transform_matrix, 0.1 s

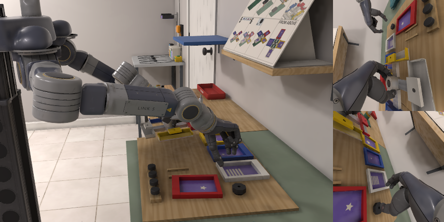R 592 -338 107, 30 -9 -95, 69 70 15, 50, tips 15 14 124, 24 79 125, 6 80 125, -10 40 67, -21 39 59. L 476 -43 119, 41 38 -83, -69 73 0, 30, tips 16 -22 124, 24 -68 126, 6 -65 125, -10 -41 57, -22 -41 52. Base. Camera 309 -1153 517, 13 94 -31, 99 -14 -2
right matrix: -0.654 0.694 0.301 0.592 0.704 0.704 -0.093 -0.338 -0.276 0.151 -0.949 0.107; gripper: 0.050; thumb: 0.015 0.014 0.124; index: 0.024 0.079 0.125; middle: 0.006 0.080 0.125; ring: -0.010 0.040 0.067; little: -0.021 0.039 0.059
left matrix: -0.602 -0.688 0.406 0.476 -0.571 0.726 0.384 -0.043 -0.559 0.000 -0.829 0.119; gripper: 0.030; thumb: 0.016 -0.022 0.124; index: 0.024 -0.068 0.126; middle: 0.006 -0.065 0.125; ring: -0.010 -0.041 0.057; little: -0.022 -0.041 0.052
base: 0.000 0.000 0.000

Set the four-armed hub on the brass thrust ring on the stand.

right matrix: -0.614 0.766 0.191 0.601 0.770 0.634 -0.068 -0.353 -0.174 0.105 -0.979 0.091; little: -0.021 0.040 0.059
left matrix: -0.597 -0.694 0.401 0.484 -0.575 0.720 0.389 -0.002 -0.559 0.001 -0.829 0.143; gripper: 0.016; thumb: 0.017 -0.040 0.120; index: 0.022 -0.056 0.123; middle: 0.006 -0.060 0.122; little: -0.022 -0.042 0.051
